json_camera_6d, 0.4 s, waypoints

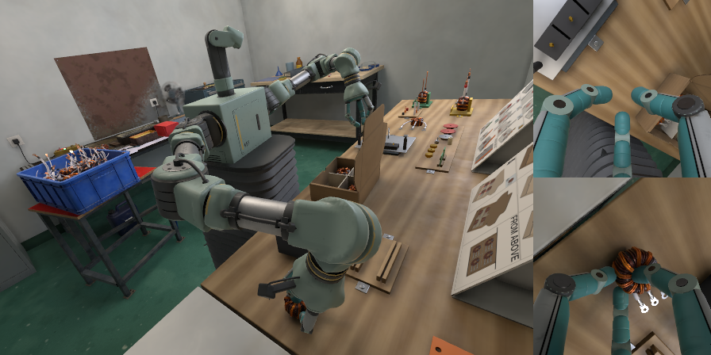R 74 246 478, -9 75 66, 23 -63 75, 17, tips 0 -16 145, 15 9 146, -14 6 145. L 378 -220 992, 29 95 13, 47 -3 -88, 25, tips 0 20 147, 18 -10 146, -18 -10 147. Base. Camera 472, -16 -88 -46
{"right": {"position": [0.074, 0.246, 0.478], "rotation": [-0.970, -0.218, 0.111, 0.226, -0.625, 0.747], "gripper": 0.017, "thumb": [0.000, -0.016, 0.145], "index": [0.015, 0.009, 0.146], "middle": [-0.014, 0.006, 0.145]}, "left": {"position": [0.378, -0.220, 0.992], "rotation": [0.830, -0.319, 0.457, 0.473, -0.031, -0.881], "gripper": 0.025, "thumb": [0.000, 0.020, 0.147], "index": [0.018, -0.010, 0.146], "middle": [-0.018, -0.010, 0.147]}, "base": [0.000, 0.000, 0.000]}

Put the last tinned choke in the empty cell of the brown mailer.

{"right": {"position": [0.071, 0.228, 0.470], "rotation": [-0.985, -0.162, 0.058, 0.148, -0.633, 0.760], "gripper": 0.002, "thumb": [0.000, -0.002, 0.138], "index": [-0.004, -0.002, 0.134], "middle": [0.004, -0.001, 0.135]}, "left": {"position": [0.378, -0.220, 0.992], "rotation": [0.830, -0.318, 0.457, 0.473, -0.032, -0.881], "gripper": 0.026, "thumb": [0.000, 0.020, 0.147], "index": [0.018, -0.010, 0.146], "middle": [-0.018, -0.010, 0.147]}, "base": [0.000, 0.000, 0.000]}
